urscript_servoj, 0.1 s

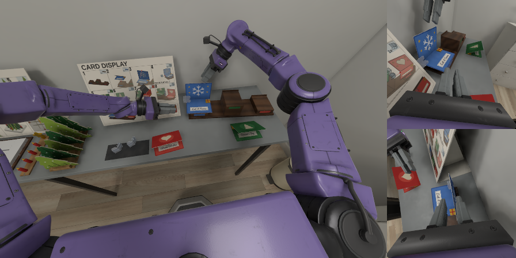R joints 102 24 76 42 -15 -98 143, 675 -158 187, 3 54 -84, 99 -12 -5, 24. L joints 128 21 23 99 76 -49 55, 548 19 127, 16 -91 -38, -99 -16 -4, 12. Torso joints 693. Base. Camera 121 -11 576, 55 -9 -83, -16 -99 0
servoj([1.7886, 0.4269, 1.3253, 0.7382, -0.2583, -1.7124, 2.4931]) # right
rq_move(189) # right
servoj([2.2346, 0.3595, 0.3975, 1.7283, 1.3180, -0.8531, 0.9585]) # left
rq_move(222) # left
set_torso([0.693])
set_base([0.000, 0.000, 0.0000])

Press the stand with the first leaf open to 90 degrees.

servoj([1.8201, 0.4931, 1.3638, 0.8546, -0.2931, -1.7164, 2.5594]) # right
servoj([2.2323, 0.3587, 0.3975, 1.7258, 1.3178, -0.8539, 0.9594]) # left
set_base([0.000, 0.000, -0.0001])
